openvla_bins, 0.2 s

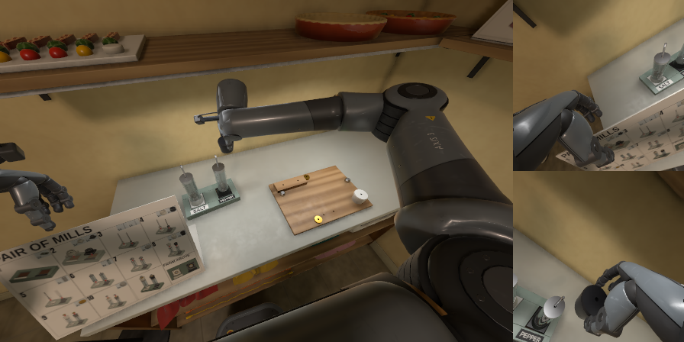R -105 -111 615, 1 67 74, -30 -70 64, 32, tips 17 13 124, 26 78 125, 6 45 64, -13 42 57. L -448 95 381, 17 86 48, 50 34 -80, 59, tips 17 -9 124, 27 -85 125, 6 -85 125, -16 -85 121. Base. Head -16 47. Camera 680, 0 -68 -73

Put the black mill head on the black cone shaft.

125 127 127 128 128 128 44 128 128 128 128 128 128 128 128 128 128 128 128 128 128 128 128 128 128 159 128 128 128 128 128 128 128 128 128 128 128 128 128 128 128 128 128
